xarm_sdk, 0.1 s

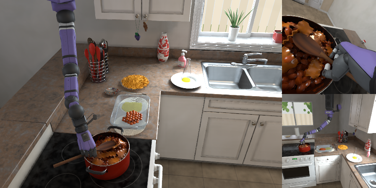R -373 -600 103, 3 6 -100, -34 -94 -6, 8, tips 18 29 104, 18 67 105, 6 36 87, -9 32 79, -18 32 70. Base. Camera -850 -1339 1032, 63 54 -55, 64 -76 0
arm.set_servo_cartesian([-372.5, -600.0, 102.9, -176.5, -0.4, -19.9])
arm.set_gripper_position(72)
arm.move_thumb(17.8, 28.7, 104.0)
arm.move_index(18.1, 66.9, 105.2)
arm.move_middle(6.1, 36.3, 86.9)
arm.move_ring(-8.6, 31.7, 78.7)
arm.move_little(-17.9, 31.8, 70.4)
base.move(0.0, 0.0, 0.0)

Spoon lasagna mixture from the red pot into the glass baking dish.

arm.set_servo_cartesian([-372.7, -600.0, 102.9, -176.5, -0.4, -20.0])
arm.set_gripper_position(56)
arm.move_thumb(17.7, 31.2, 104.0)
arm.move_index(18.1, 64.4, 104.7)
arm.move_middle(6.0, 36.1, 87.3)
arm.move_ring(-8.7, 31.7, 78.2)
arm.move_little(-17.4, 31.9, 70.4)
